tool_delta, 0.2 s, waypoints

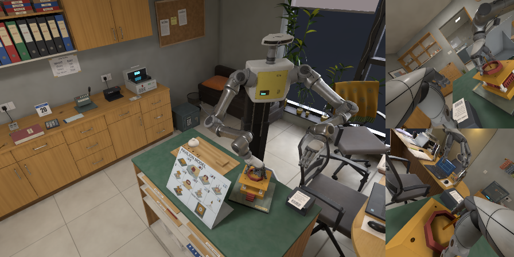R 331 1035 1015, 1 100 1, 90 0 -44, 73, tips 9 -10 133, 16 111 135, 7 47 80, -11 43 71. L 603 951 1012, -29 91 -30, 62 42 66, 104, tips 9 10 133, 25 -112 135, 6 -113 135, -11 -113 131. Base. Camera 1183, -3 56 83, 100 5 0

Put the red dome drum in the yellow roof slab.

R500501498500500500499t500500500i500500500m500500500r500500500 L501500500t500500500i500500500m500500500 B501500500
